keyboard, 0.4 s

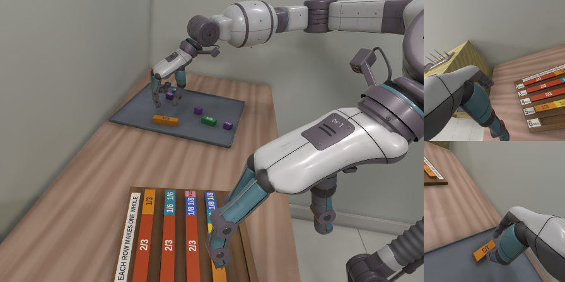R -91 456 978, 1 100 0, -90 1 -44, 20, tips 21 30 154, 23 86 155, 9 54 92. L 110 281 275, 0 100 0, 95 0 32, 119, tips 22 14 152, 30 -130 154, 6 -130 154. Base. Camera 543, 7 51 86, 99 -13 0

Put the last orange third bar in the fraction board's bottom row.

R> w1 e27 x1
